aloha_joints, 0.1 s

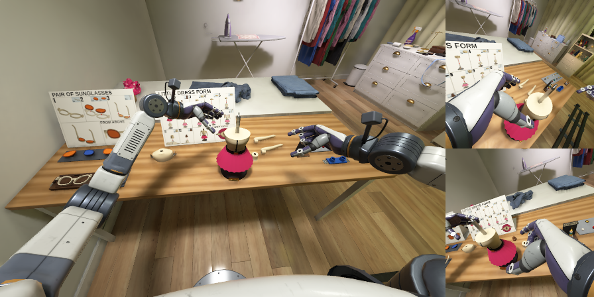R joints 72 104 -81 134 77 -19 79, 450 -292 273, 28 77 -58, 94 -34 0, 57, tips 15 -2 125, 15 96 126, 6 44 74, -10 40 66, -21 39 60. L joints 54 17 -36 88 75 -65 40, 600 -53 278, -31 -76 -57, -93 38 0, 96, tips 15 8 124, 21 -102 126, 4 -103 126, -13 -103 122, -28 -101 104. Torso joints 640. Base. Head -8 46. Camera 131 -10 613, 69 -10 -72, -14 -99 0
[0.939, 0.293, -0.628, 1.530, 1.307, -1.140, 0.701, 1.00, 0.015, 0.008, 0.124, 0.021, -0.102, 0.126, 0.004, -0.103, 0.126, -0.013, -0.103, 0.122, -0.028, -0.101, 0.104, 1.265, 1.809, -1.411, 2.343, 1.338, -0.337, 1.375, 0.59, 0.015, -0.002, 0.125, 0.015, 0.096, 0.126, 0.006, 0.044, 0.074, -0.010, 0.040, 0.066, -0.021, 0.039, 0.060, 0.640, 0.000, 0.000, 0.000, -0.141, 0.799]

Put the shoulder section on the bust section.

[0.942, 0.288, -0.631, 1.524, 1.302, -1.138, 0.702, 1.00, 0.015, 0.009, 0.125, 0.021, -0.103, 0.125, 0.004, -0.104, 0.126, -0.012, -0.102, 0.122, -0.028, -0.102, 0.104, 1.260, 1.807, -1.411, 2.333, 1.361, -0.332, 1.350, 0.60, 0.015, -0.002, 0.125, 0.015, 0.096, 0.126, 0.006, 0.044, 0.074, -0.010, 0.040, 0.066, -0.021, 0.039, 0.060, 0.640, 0.002, 0.034, -0.051, -0.140, 0.799]
